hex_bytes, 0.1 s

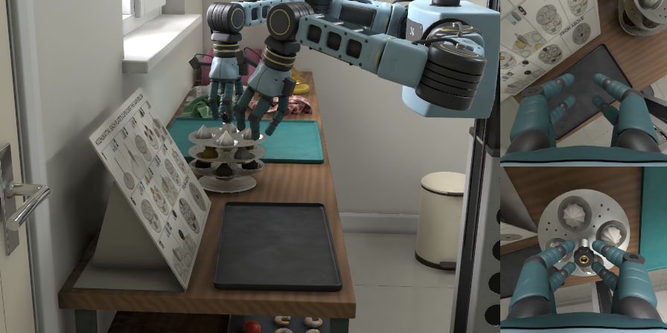R -52 387 1655, 0 100 0, 30 0 95, 23, tips 19 -19 131, 19 19 131, -19 20 131, -19 -20 130. L 15 343 1354, -27 94 21, 61 0 79, 26, tips 19 21 131, 19 -21 131, -19 -21 131, -19 21 131. Base. Camera 564, 0 30 95, 100 -1 0

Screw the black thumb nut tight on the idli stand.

8017FC8078057F257BCD0800800800800800800800800800800800800800800800800800800C56800800800800800800800800800800800800800800800
